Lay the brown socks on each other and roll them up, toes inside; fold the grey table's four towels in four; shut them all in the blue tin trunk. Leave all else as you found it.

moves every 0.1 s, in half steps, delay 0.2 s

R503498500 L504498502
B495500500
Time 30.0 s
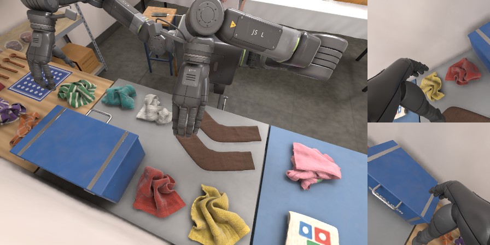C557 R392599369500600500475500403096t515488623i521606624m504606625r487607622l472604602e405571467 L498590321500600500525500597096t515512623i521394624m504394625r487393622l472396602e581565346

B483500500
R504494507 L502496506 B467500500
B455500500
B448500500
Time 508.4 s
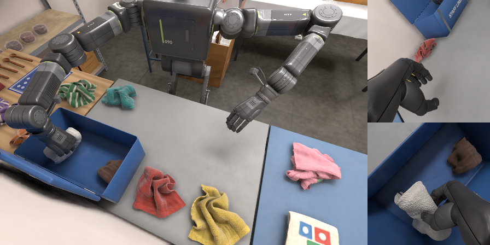C557 R377653330439577517575563480007t517538624i522560626m504560625r487553622l472554609e389597399 L550644349485598491584518551040t515480624i521426625m504426625r487425622l472423609e627582421

R520518493500500503500
R519518494500500503500
R519518494
R519518494
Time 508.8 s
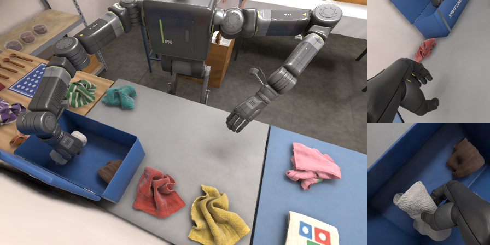C557 R381657328437576517573565480007t517537624i522560626m504560625r487553622l472554609e392599397 L550644349485598491584518551040t515480624i521426625m504426625r487425622l472423609e627582421

R516518494500500497500
R516518494499500496500
R515518495498500494500
R515518495496500493500
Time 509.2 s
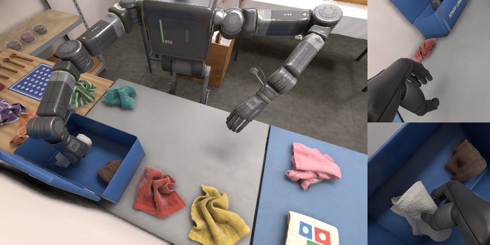C557 R384661326437576517573565480007t517537624i522560626m504560625r487553622l472554609e394600395 L550644349485598491584518551040t515480624i521426625m504426625r487425622l472423609e627582421

R515518495498500491500
R515518495498500491500
R515518495498500491500
R513518497498500491500
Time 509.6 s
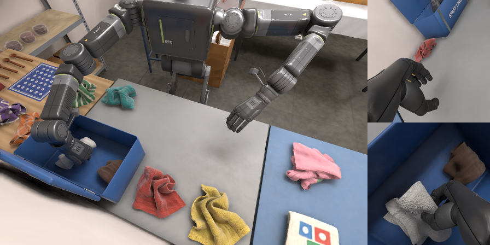C557 R388665325441579516576561479007t517538624i522560626m504560625r487553622l472554609e396603395 L550644349485598491584518551040t515480624i521426625m504426625r487425622l472423609e627582421

R511518498498500491500
R510516497496500493500
R509514498496500493500
R507510499498498494500
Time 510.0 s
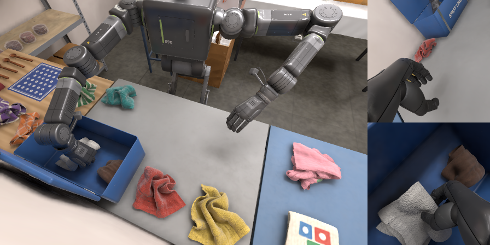C557 R391669324446583515580556478007t517538624i522560626m504560625r487553622l472554609e398605394 L550644349485598491584518551040t515480624i521426625m504426625r487425622l472423609e627582421

R504506502499498496500
R501502502
hold
hold
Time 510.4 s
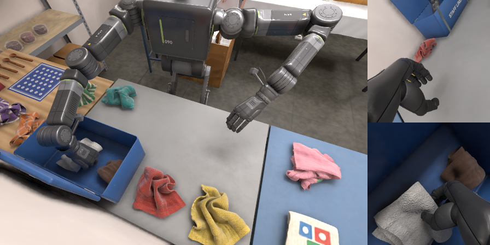C557 R393672323449585514582553478007t517538624i522560626m504560626r487553622l472554609e399607394 L550644349485598491584518551040t515480624i521426625m504426625r487425622l472423609e627582421

hold
R500500500499500498500t501523490i498484494m500491497r500500499l500501500
R501500502499500496500t500512496i498491497m500496498r500504500l500505500
R501500502498500494500t498498500i499499499m500501499r500508500l500508500
R501500502498502494500t498493500i499502499m501503499r500509500
R503500500499500493500t498493500l500507500
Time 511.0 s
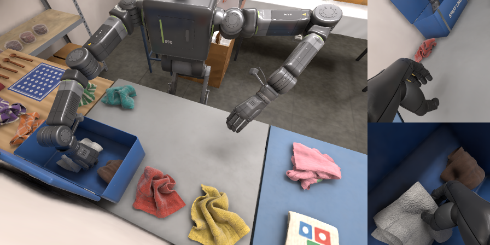C557 R393673323450586513583552478008t517538624i522561626m503560626r487555622l472556609e399607394 L550644349485598491584518551040t515480624i521426625m504426625r487425622l472423609e627582421

R503500500498500491500r500502500
R503498500497500490500t499492501i500506500m500506500r500506500l500508500
R503498500495500488500t499488500i500511499m500509500r500509500l500510500
R503496500495500485500t500488500i500509500
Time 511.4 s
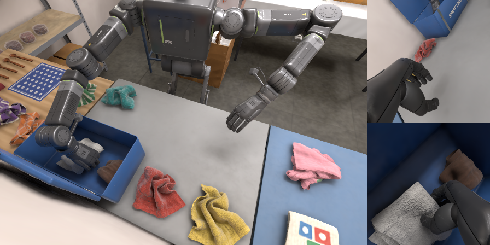C557 R394673322455588512585547477019t515529624i521564625m504564625r487564622l472565609e399608394 L550644349485598491584518551040t515480624i521426625m504426625r487425622l472423609e627582421

R503496500495500485500t500495499i500503500
R502496499496500483500t501501500
R502498499496500483500t501500500i500503500m500503500r500504500l500504500
R503496500496500483500t500495500i500508500m500508500r500508500l501507500
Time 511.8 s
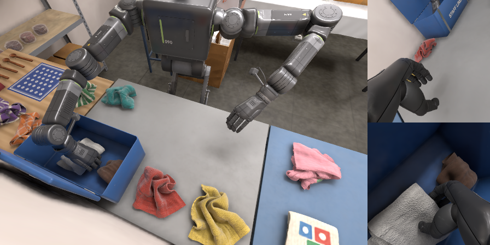C557 R395673322463592510589539476040t514518624i521573625m504572625r487572622l472574609e398608395 L550644349485598491584518551040t515480624i521426625m504426625r487425622l472423609e627582421

R503496500494500484500l501507500
R501496502494500484500t500496500l500504500
R501496502496500483500r500502500
R501494502496500483500
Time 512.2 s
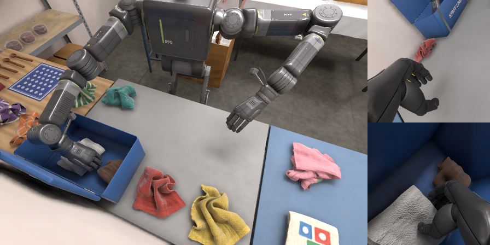C557 R396673321475597506593525475050t515514624i521580625m504580625r487580622l473582609e397609395 L550644349485598491584518551040t515480624i521426625m504426625r487425622l472423609e627582421

R503492500496500483500
R501492502494500484500
R503490500494500484500
R498488501497500487500
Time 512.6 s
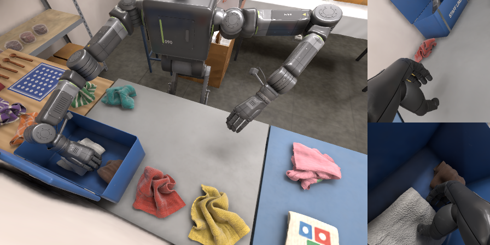C557 R397672321487599504596513474052t515513624i521580625m504580625r487581622l472582609e398610395 L550644349485598491584518551040t515480624i521426625m504426625r487425622l472423609e627582421

R500480500498500489500
R498474501497500490500
R495472504498500491500
R494470505498500491500
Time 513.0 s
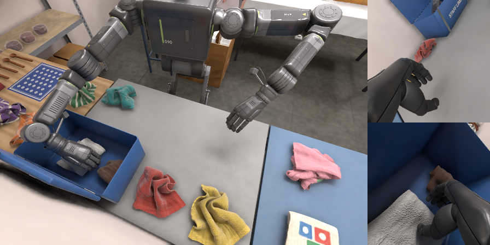C557 R398669321496600501596504474052t515513624i521580625m504580625r487581622l472582609e399608394 L550644349485598491584518551040t515480624i521426625m504426625r487425622l472423609e627582421

R495470504498500491500
R495470504498500491500
R497470503498500491500
R497476503
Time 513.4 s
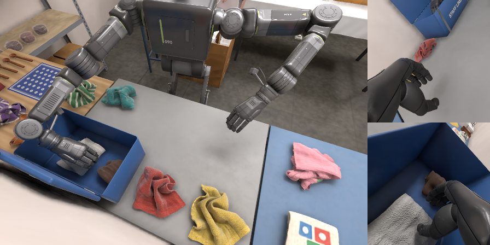C557 R398664321502600499596498474052t515513624i521580625m504580625r487581622l472582609e397607395 L550644349485598491584518551040t515480624i521426625m504426625r487425622l472423609e627582421

R497484503497500497500
R498490504499500498500
hold
hold
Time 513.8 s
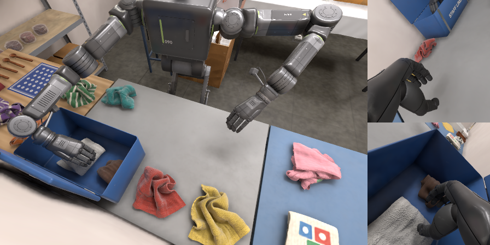C557 R397660321506600498596494474052t515513624i521580625m504580625r487581622l472582609e396606396 L550644349485598491584518551040t515480624i521426625m504426625r487425622l472423609e627582421

hold
R497490503500502500500
R494480505501506502500e478492514
R487464509503512503500
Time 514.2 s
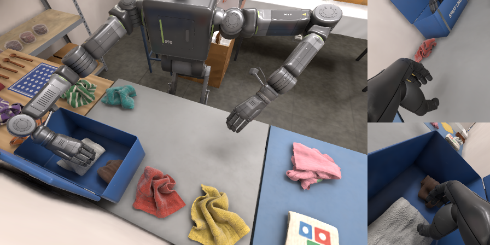C557 R397659321506600498596494474052t515513624i521580625m504580625r487581622l472582609e395606396 L550644349485598491584518551040t515480624i521426625m504426625r487425622l472423609e627582421

R482452513502516506500
R479442515502518506500
R479438515502520506500
R477434517504522505500
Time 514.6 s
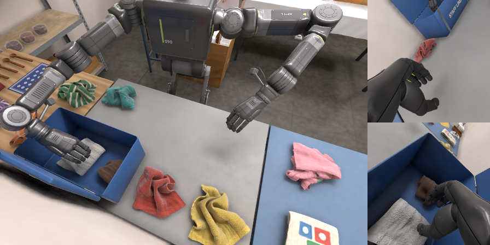C557 R394651323502600500593498464052t515513624i521580625m504580625r487581622l472582609e386604403 L550644349485598491584518551040t515480624i521426625m504426625r487425622l472423609e627582421

R477434517502522506500
R479434515502522506500
R479434515504522507500
R479438515505520506500
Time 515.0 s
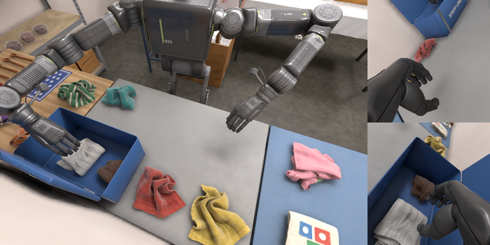C557 R390638326498600502587502450052t515513624i521580625m504580625r487581622l472582609e378599409 L550644349485598491584518551040t515480624i521426625m504426625r487425622l472423609e627582421

R482444513504518505500e485468516
R485458510503512503500
R491472508501508502500
R495484504501504502500
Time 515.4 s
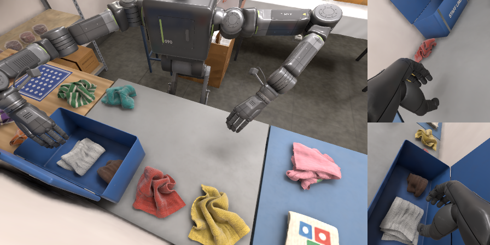C557 R386627328495600504580507440052t515513624i521580625m504580625r487581622l472582609e376595411 L550644349485598491584518551040t515480624i521426625m504426625r487425622l472423609e627582421

hold
hold
R500500503
hold
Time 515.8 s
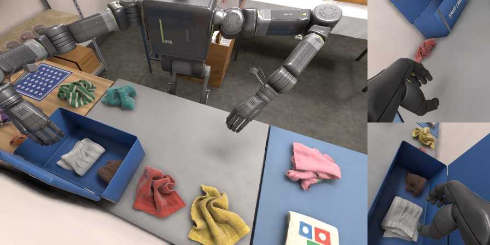C557 R385625329494600505578508438052t515513624i521580625m504580625r487581622l472582609e375592412 L550644349485598491584518551040t515480624i521426625m504426625r487425622l472423609e627582421

hold
B497499500
B489496500
B477491501
B465486501
B455482501
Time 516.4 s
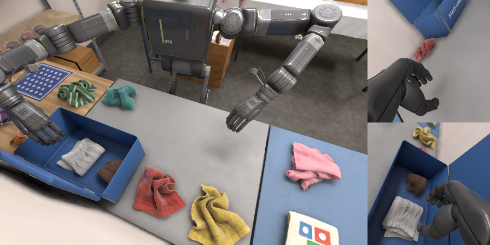C557 R385625330494600506578508439052t515513624i521580625m504580625r487581622l472582609e375593414 L550645350485598491584518551040t515480624i521426625m504426625r487425622l472423609e627582423

B447480501
B443478502
B441477502
B444478501
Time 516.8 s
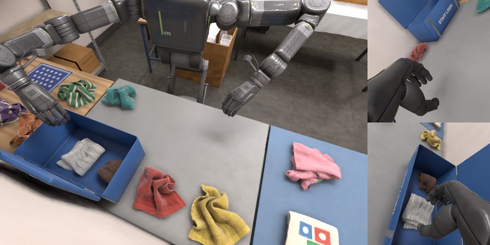C557 R382625354494600505579508439052t515513624i521580625m504580625r487581622l472582609e371593441 L547644375485598491584518551040t515480624i521426625m504426625r487425622l472423609e624581451

B448480501
B454482501
B463485501
B473490501
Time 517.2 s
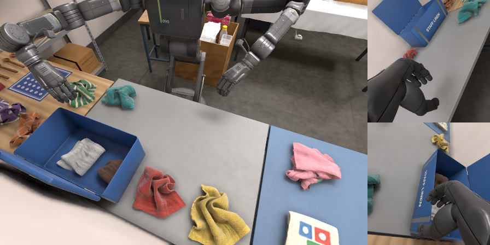C557 R380625379494600505579508439052t515513624i521580625m504580625r487581622l472582609e369593464 L544644401485598490584518551040t515480624i521426625m504426625r487425622l472423609e621582475

R499502493500500500500 B485495501
hold
hold
hold
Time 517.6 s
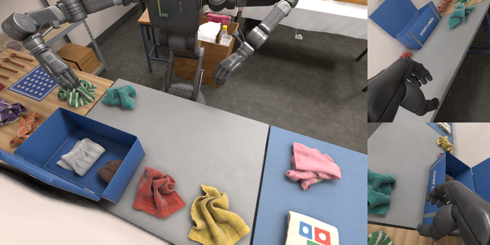C557 R378625390494600505579507439052t515513624i521580625m504580625r487581622l472582609e368593472 L543644412485598490584518551040t515480624i521426625m504426625r487425622l472423609e620582484

hold
hold
hold
hold
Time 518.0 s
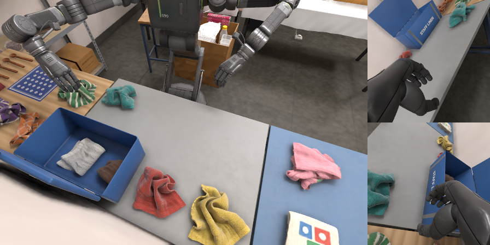C557 R379625388494600505579508439052t515513624i521580625m504580625r487581622l472582609e368593472 L543644411485598491584518552040t515480624i521426625m504426625r487425622l472423609e620582484

hold
R501502504t500498500i500502500m500502500r500502500l500503500 L489498499t500502500i500498500m500498500r500498500l500498500
R502504509500502500500 L475498498t500508500i500492500m500492500r500492500l501495500
R505508515499506498500 L453500498500502497500
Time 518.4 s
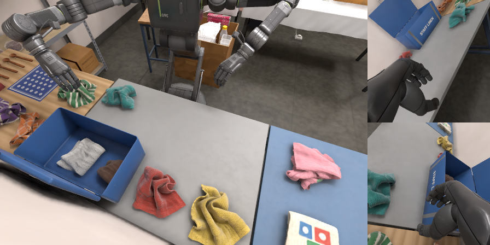C557 R379625388494600505579508439052t515513624i521580625m504580625r487581622l472582609e367593472 L543644411485598491584518552040t515481624i521425625m504425625r487425622l472423609e620582483

R507512518499508498500 L436502497502502496500l501496500
R508516522499508498500 L421502494502502496500l500496500
R510518523499508498500 L417500492502502496500
R510518523499510498500 L414498492502502496500
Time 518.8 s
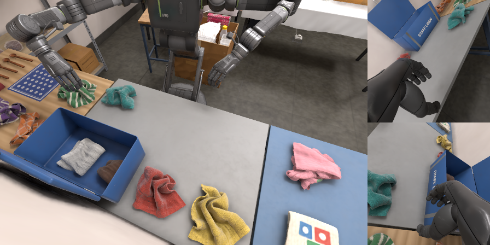C557 R380627391495600505577507437056t515511624i521582625m504582625r487583622l472585609e365595476 L535645410486599492585516551055t515488624i521418625m504418625r487418622l473418609e619588477

R511518525499510498500 L413500493502502496500
R511518525499510498500 L413500493500502497500
R511518525499510498500 L415502494500502497500
R510518523497510497500 L415502494502504496500
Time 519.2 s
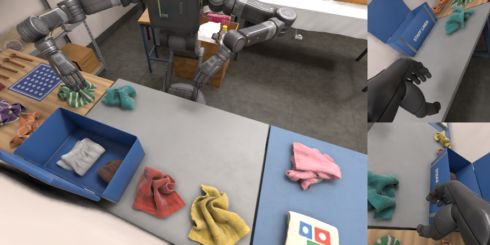C557 R382631396496600504572506431056t515511624i521582625m504582625r487583622l472585609e360598484 L516645408489599494586512550056t515488624i521418625m504418625r487418622l473415609e609608458

R511518525497508497500 L415502494e429540429
R511518525499508498500 L415500494502502496500
R511518525499510498500 L415500494502502496500
R511518525497510500500 L415502494
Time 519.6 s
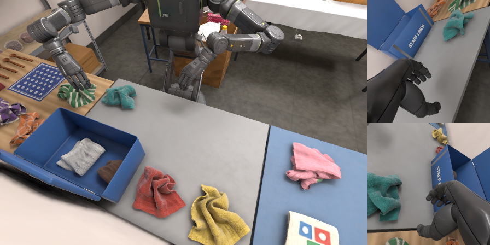C557 R384636400497600503568504427056t515511624i521582625m504582625r487583622l472585609e357601490 L499646406492600495587510548056t515488624i521418625m504418625r487418622l473415609e594617443

R511518525497510500500 L415502494500502497500
R511518525499508498500 L417502495502504496500
R512518524499508498500 L415500494
R512518524499510498500 L417502492502502496500
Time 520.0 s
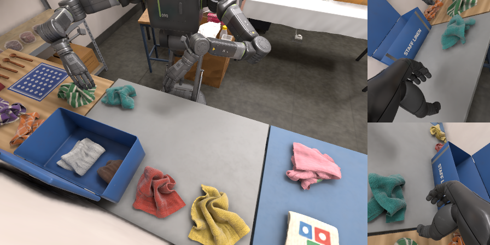C557 R386639404498600502563503423056t515511624i521582625m504582625r487583622l472585609e355602495 L483647405494600496588507547056t515488624i521418625m504418625r487418622l473415609e582621435

R512516524499510498500 L418500494502502496500
R511518525499510498500 L418500494
R512518524499508498500 L418500494502502499500
R512518524499508498500 L423502493500504497500
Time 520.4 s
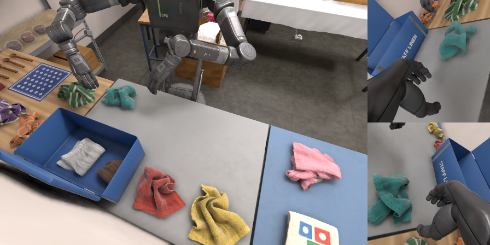C557 R388643409499600501558501419056t515511624i521582625m504582625r487583622l472585609e353603501 L466647403497600498589503546056t515488624i521418625m504418625r487418622l473415609e563623427

R511514519500508500500 L431500493500504497500
R509510516500506500500 L446500496
R508504512500504500500 L466498497500500500500
R505500506 L486498499
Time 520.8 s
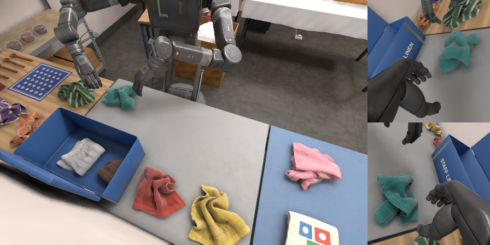C557 R390648413500600500552501415056t515511624i521582625m504582625r487583622l472585609e352603507 L448648401500600500590500543056t515488624i521418625m504418625r487418622l473415609e544622422

hold
hold
hold
L501498502
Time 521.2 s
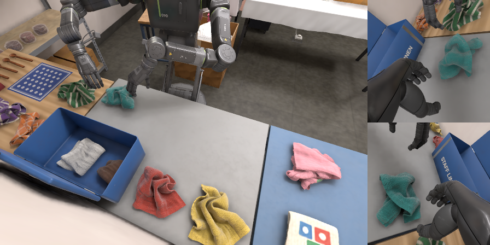C557 R390648414500600500551500414056t515511624i521582625m504582625r487583622l472585609e352603507 L445648401500600500590500543056t515488624i521418625m504418625r487418622l473415609e542622422

hold
hold
R506498500 L506500500
hold
L504498499
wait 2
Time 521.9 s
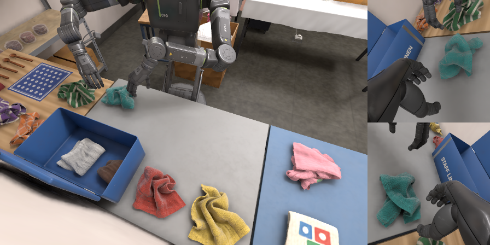C557 R391648414500600500551500414056t515511624i521582625m504582625r487583622l472585609e352603507 L445648401500600500590500543056t515488624i521418625m504418625r487418622l473415609e542622422

hold
L500500506500506500500t500494500i500505500m500505500r500505500l500506500
L497502508500512500500
L490508513500520500500i500505500m500505500
L483510517500528500500t500495500m500501500r500502500
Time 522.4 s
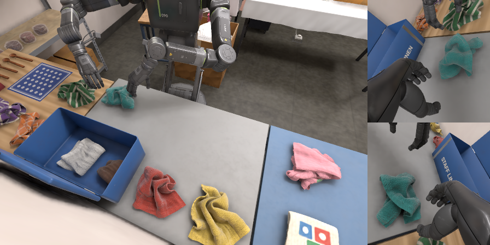C557 R391648414500600500551500414056t515511624i521582625m504582625r487583622l472585609e352603507 L445648401500600500591500541050t515486624i521420625m504420625r487420622l473419609e542622422

L479512521500534500500t500499500m500501500
L478514524500538500500t500496500i500503500m500502500
L478514524501538502500t500502500i500501500m500501500e479498500
L478514524501538502500t500502500i500499500
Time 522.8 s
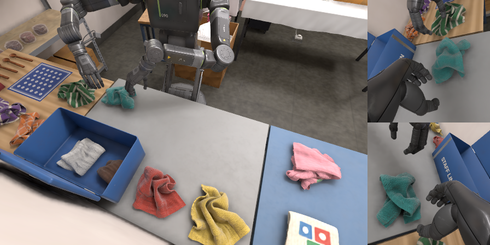C557 R391648414500600500551500414056t515511624i521582625m504582625r487583622l472585609e352603507 L441651404500600500598500522043t515481624i521424625m504423625r487423622l473421609e539622423

L478512524500538500500
L478514524500540500500i500499500
L477514522498540501500
L478514524498538501500
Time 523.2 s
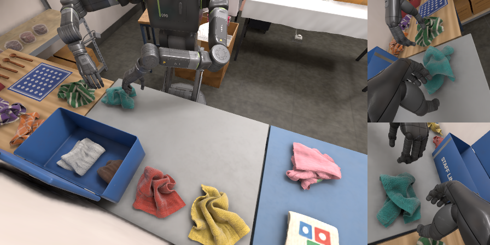C557 R391648414500600500551500414056t515511624i521582625m504582625r487583622l472585609e352603507 L436654409500600500600500495044t515482624i521424625m504424625r487423622l473421609e533622423

L478514524500538500500
L480514523500538500500
L480516520500534500500
L484518519500530500500
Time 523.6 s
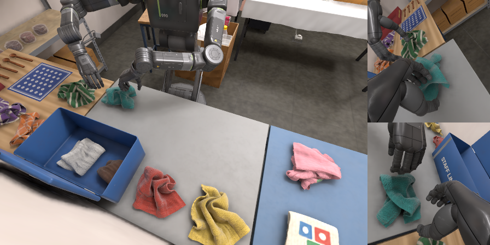C557 R391648414500600500551500414056t515511624i521582625m504582625r487583622l472585609e352603507 L431658413500600500595500468044t515483624i521424625m504424625r487423622l473421609e525623424

L489520515500522500500
L495522510500512500500
R504496502 L498524504
L500526503
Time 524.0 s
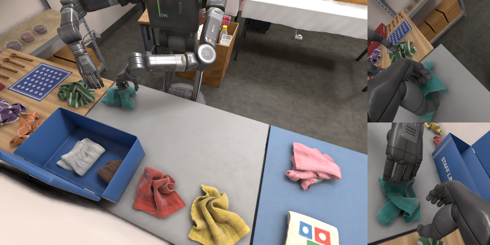C557 R391649414500600500551500414056t515511624i521582625m504582625r487583622l472585609e352603507 L428662416500600500587500450044t515483624i521424625m504424625r487423622l473421609e520623426

L500526503
L501526504
L503526503
L503524503
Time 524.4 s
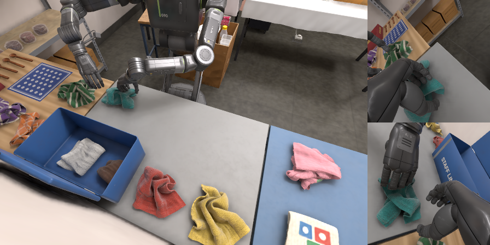C557 R391648414500600500551500414056t515511624i521582625m504582625r487583622l472585609e352603507 L427667417500600500587500450044t515483624i521424625m504424625r487423622l473421609e519625427

L501516502
L501510502
L501504502
hold
